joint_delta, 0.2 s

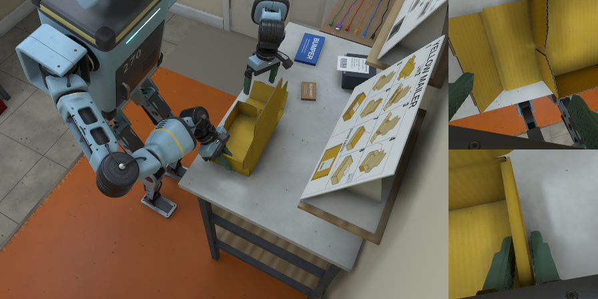R joints 90 32 -102 115 28 -80 92, 485 -116 849, 60 -3 -80, 4 -100 7, 19. L joints 105 45 -94 108 93 -74 39, 451 166 942, -4 -21 -98, -38 -90 21, 110. Torso joints 463. Base. Camera 824 -667 1951, -29 45 -84, 87 49 -4

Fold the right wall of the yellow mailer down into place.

R492498493490480505508500 L490533504514495531640500 B500500500
